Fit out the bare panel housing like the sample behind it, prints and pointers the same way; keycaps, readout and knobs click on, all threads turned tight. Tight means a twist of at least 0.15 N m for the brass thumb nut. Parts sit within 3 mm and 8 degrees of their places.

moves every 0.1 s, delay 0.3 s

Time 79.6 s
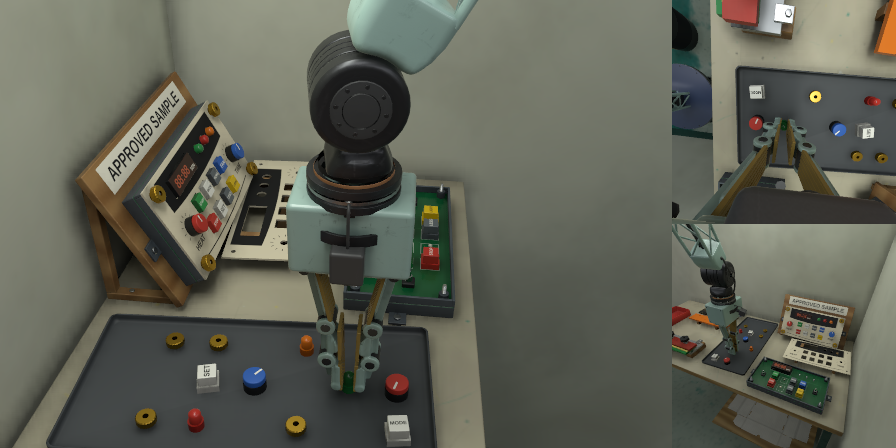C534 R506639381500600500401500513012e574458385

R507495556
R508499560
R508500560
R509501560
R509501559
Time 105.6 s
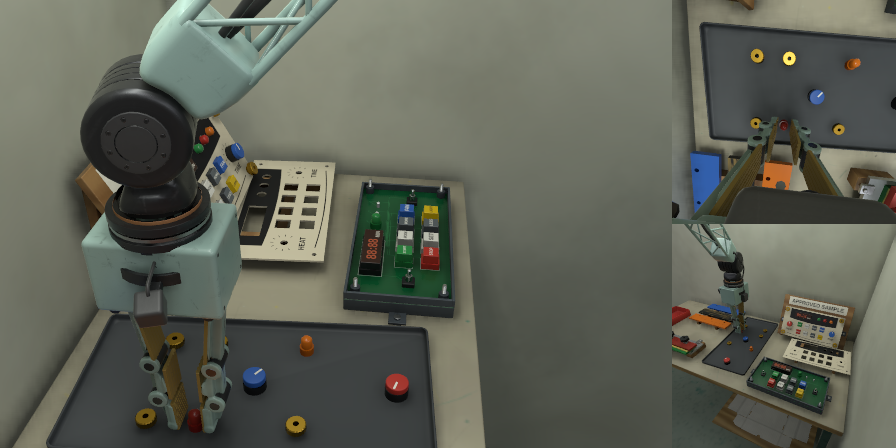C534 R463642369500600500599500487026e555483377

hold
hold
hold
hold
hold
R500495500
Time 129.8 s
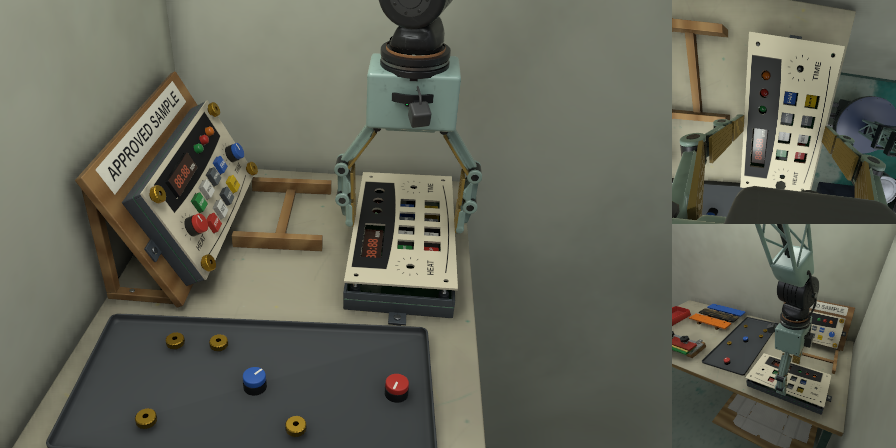C534 R529637453501600499599499487148e588453430

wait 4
R500501501
R500503501
R500504500
R498505500
R497508500
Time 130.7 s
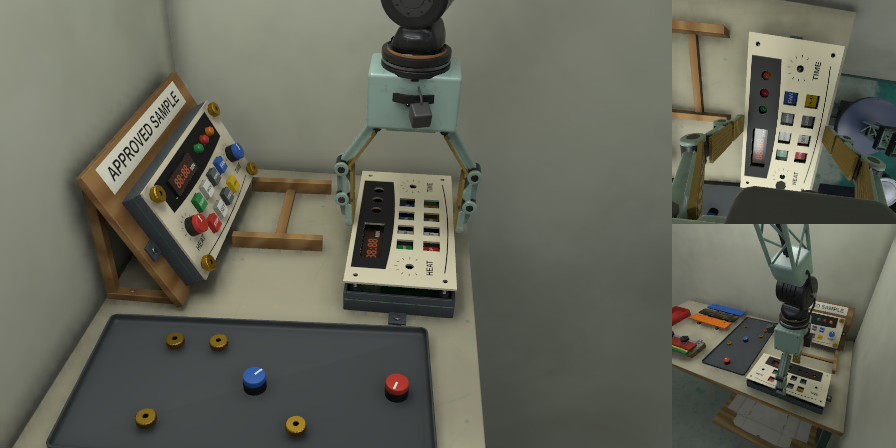C534 R529637453500600500599500487148e588452430

R498509500
R498511500
R498511500499501499494
R498512500499501498504
hold
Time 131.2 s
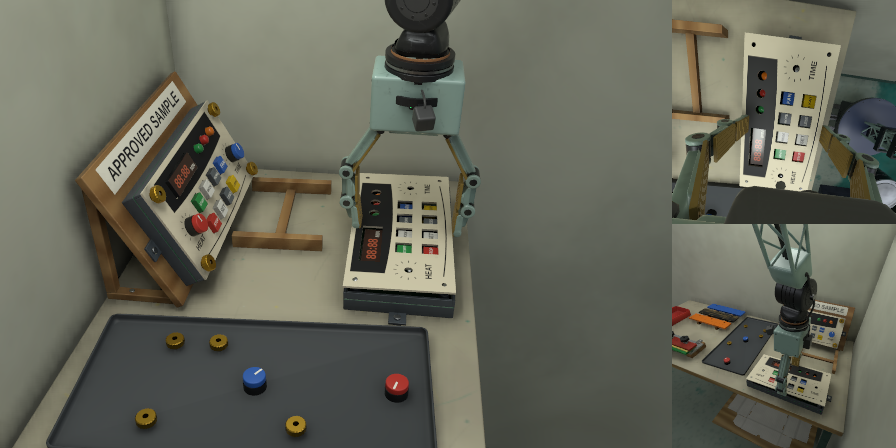C534 R529638453499600501599501487140e588453430

R498511500500501497500
R498511500499501498506
R498510500499501498492
hold
hold
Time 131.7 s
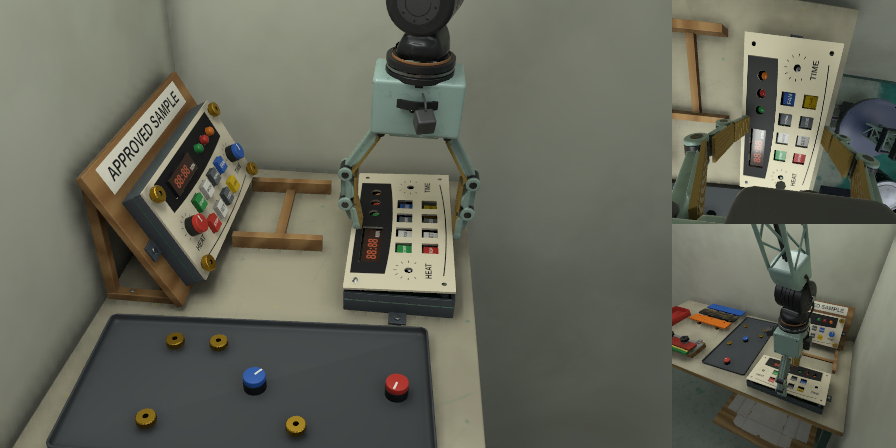C534 R529639453498600501599502488140e587453430

R499504500
R498501500
R498498500
R497497500499501496490
R497497500499501497505
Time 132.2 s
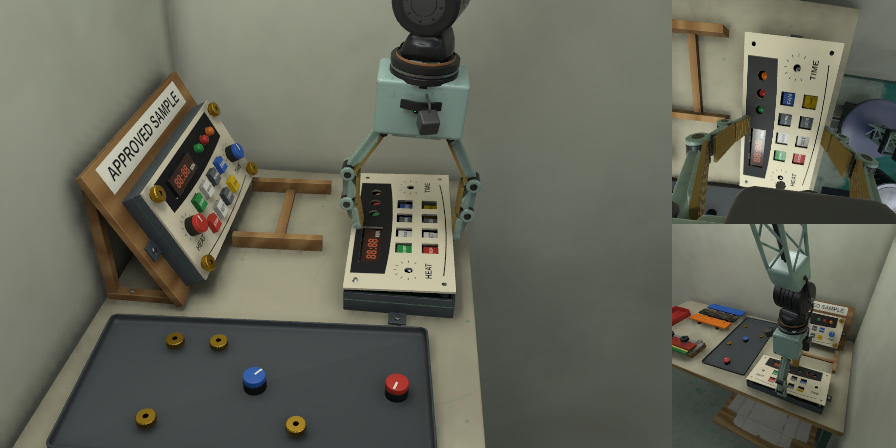C534 R529639453496600501599504488138e588452430

R497497500499501498506
hold
R500499500
hold
hold
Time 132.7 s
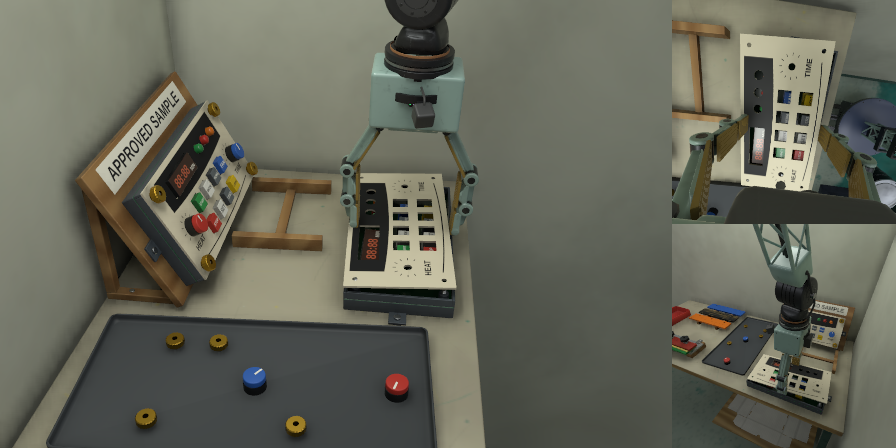C534 R529636453499600500599501487141e588452430

R500500500500500500530
hold
hold
hold
hold
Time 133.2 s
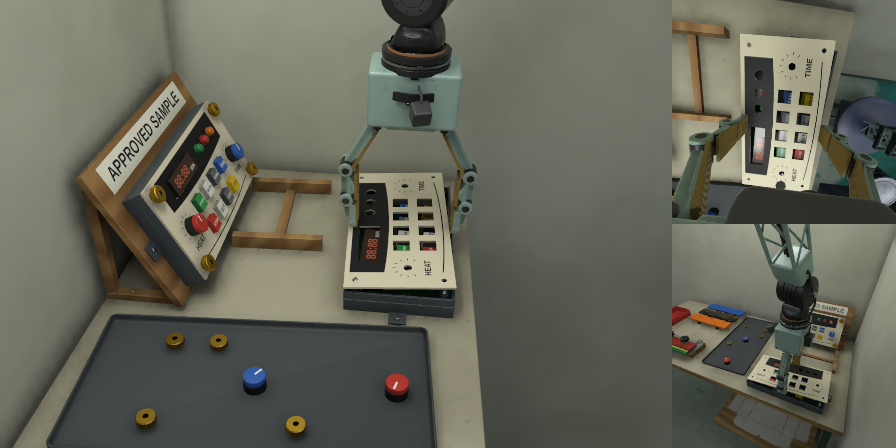C534 R529636453500600500599500487137e588452430

hold
hold
R497502501501497497500
R494503502501495495500
R494505502
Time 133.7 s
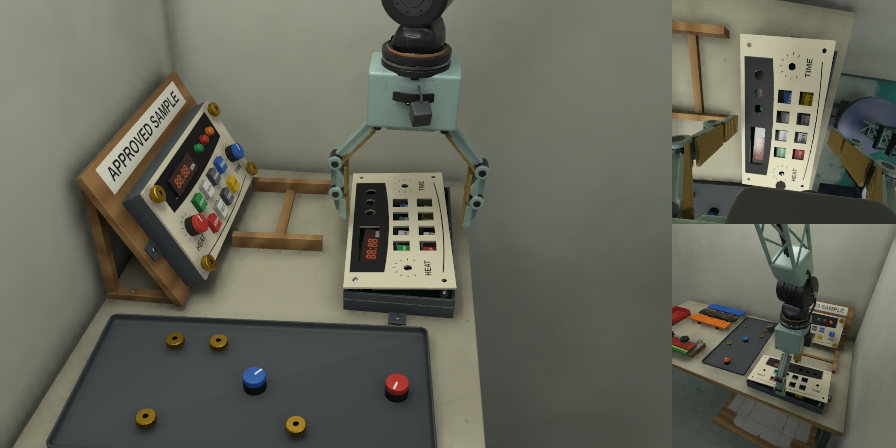C534 R529636453500600500599500487167e588452430

R498504501
hold
hold
hold
R500501499500500500470
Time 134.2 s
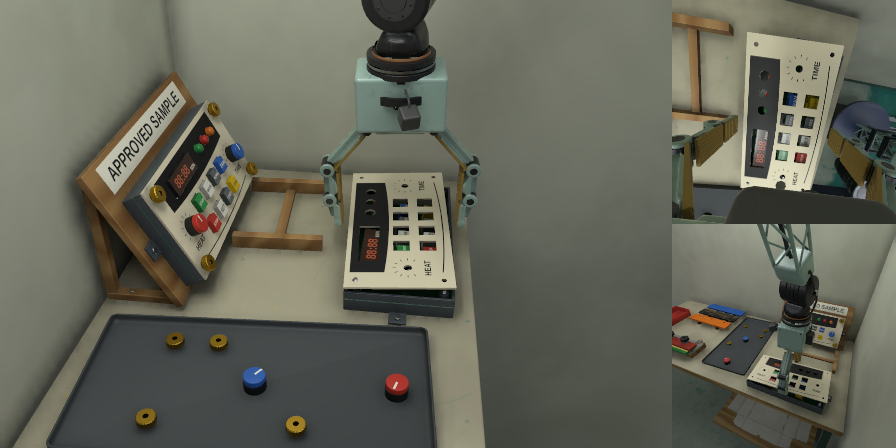C534 R527638454505600501600495491167e585455430

hold
hold
hold
hold
hold
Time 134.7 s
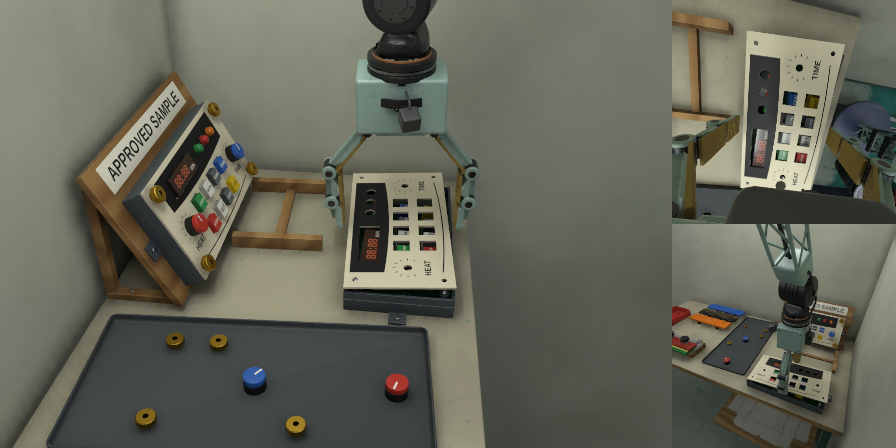C534 R527638454504600501600496491156e585455430

R500499500500500501500
R500497500500500502500
R500496500500500503500
R500496500499500503500
R501498500499501502500
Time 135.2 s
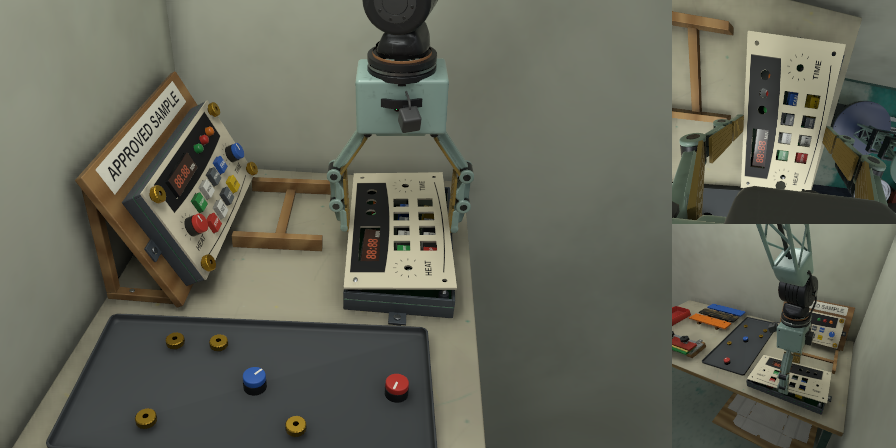C534 R527638454504600501600496491149e585455430

R503499499499502501500
R504499498500503500500
R505500499500503500500
R503501499500502499500
hold
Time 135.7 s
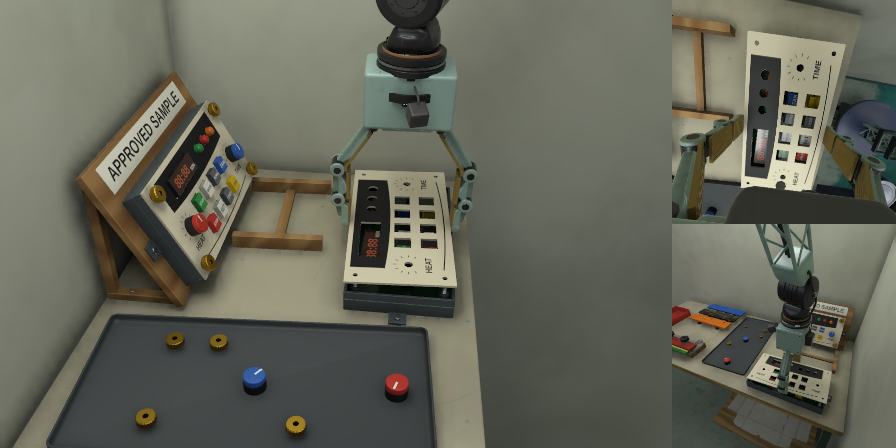C534 R527637454500600500599500490149e587453430

hold
hold
R500501500500501502500
R500501501500501503500
R500501501
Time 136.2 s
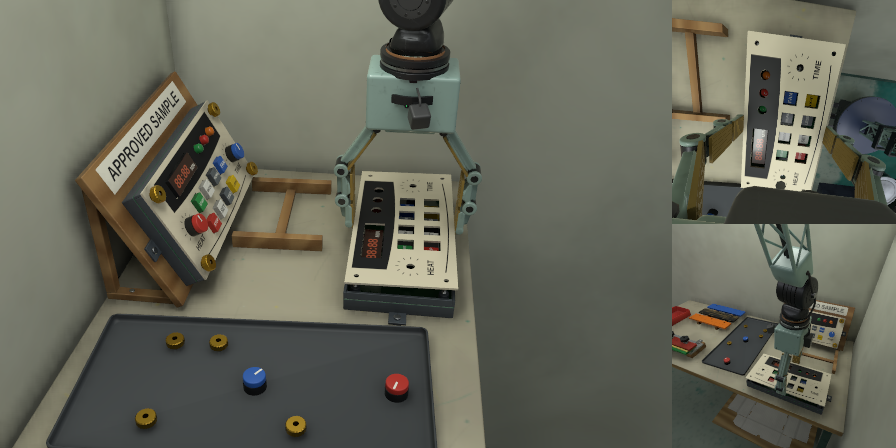C534 R529637453501600500599499487149e587453430

hold
R500501499
hold
R500501500
R500502500
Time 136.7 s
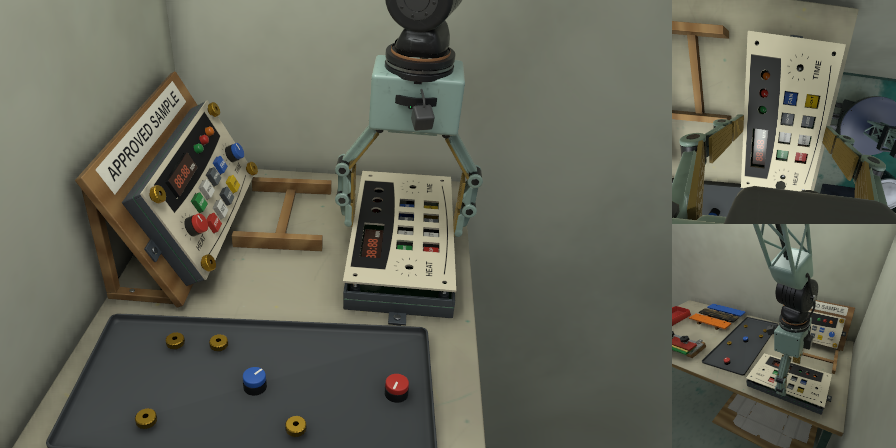C534 R528638453498600500599502486149e588452431

R500502500
hold
R501500500
hold
R500500500
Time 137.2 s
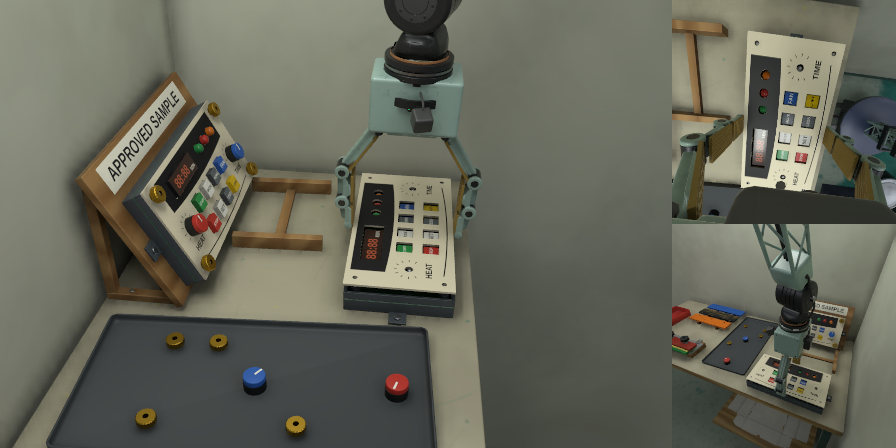C534 R528638453498600500599502486149e587453431

hold
hold
R500500500
R500501500499500500500
R500502500
R500502500
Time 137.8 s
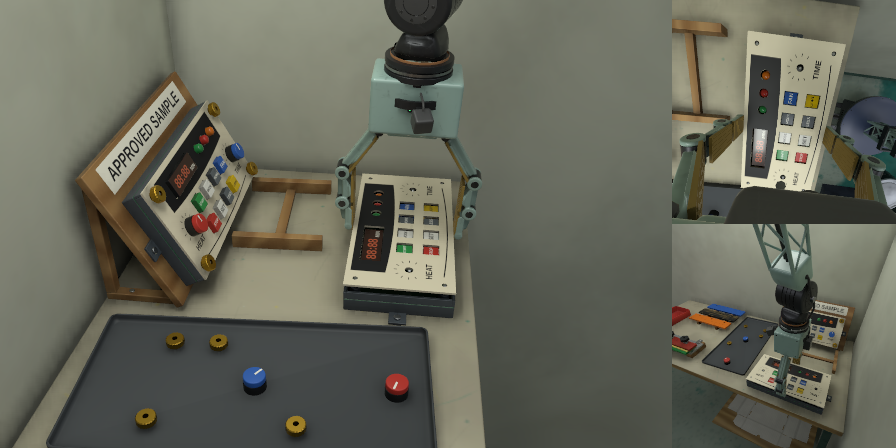C534 R529639453498600500599502486149e587453431

R500502500
hold
R500501500
hold
hold
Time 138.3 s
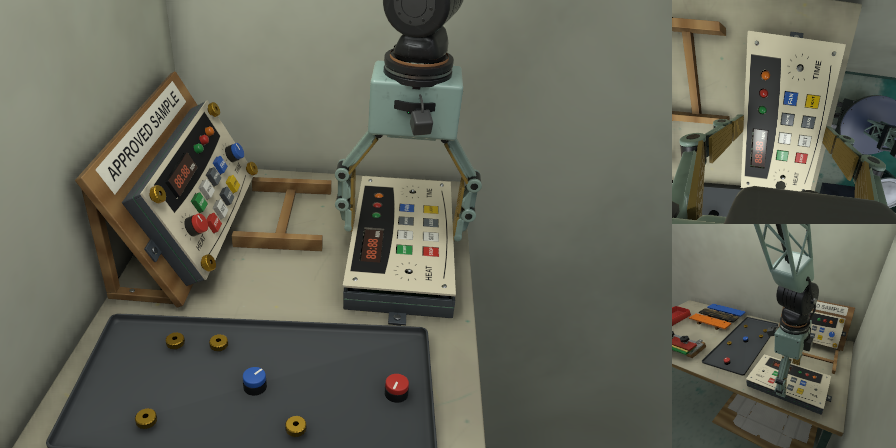C534 R529640453498600499599502486149e587454431

hold
R500500500
R501501500
R501502500
R500503500
hold
R500502500
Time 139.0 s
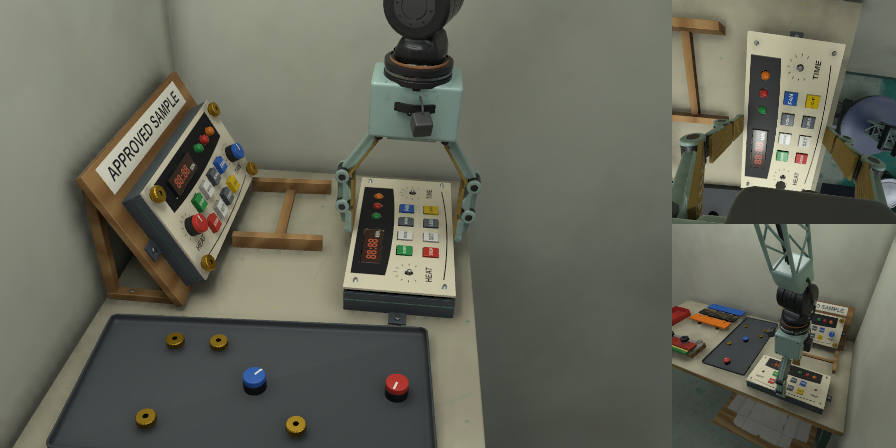C534 R529640453498600499599502486149e586454432

hold
hold
R500500500500500499500
hold
R500501500500500500512
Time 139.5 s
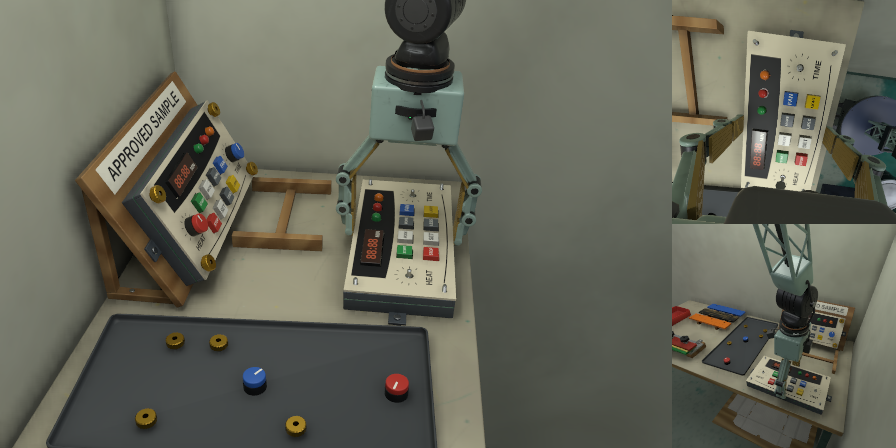C534 R529641453498600499599502486149e586455432

hold
hold
hold
hold
hold
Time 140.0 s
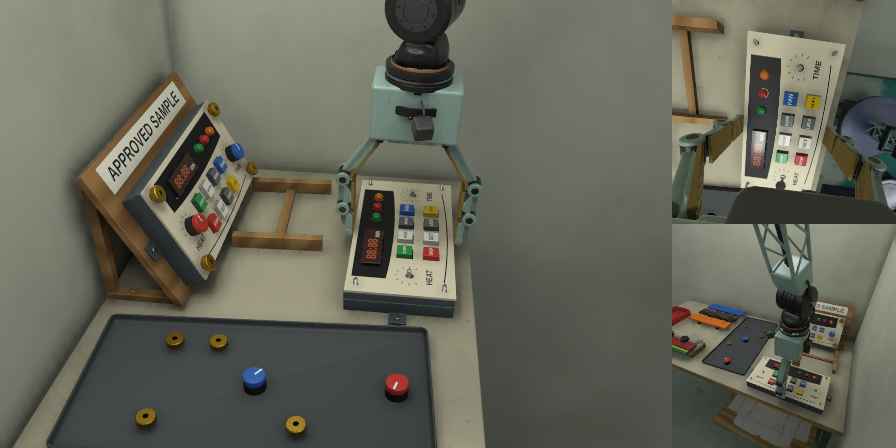C534 R529641453498600499599502486154e586455432

R500494500
R500484500500500499500
R500475500
R500474500501500498500
R500478500
R500485500
